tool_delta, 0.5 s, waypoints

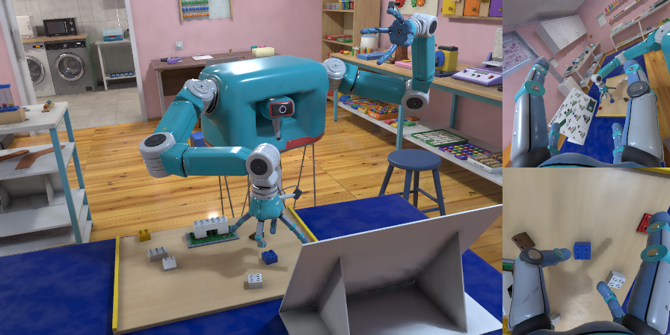R 9 576 945, 1 100 2, -37 2 -93, 55, tips 0 -37 119, 96 0 108, 0 31 112, -96 0 108. L 379 140 1301, -74 7 -66, -66 -21 72, 126, tips 0 73 123, 73 0 123, 0 -73 123, -73 0 123. Base. Camera 658, -2 37 93, 100 6 0

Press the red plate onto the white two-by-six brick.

R594534524499501493493t500507493i501500500m500498499r499500500 L500500500500500500500 B500500500
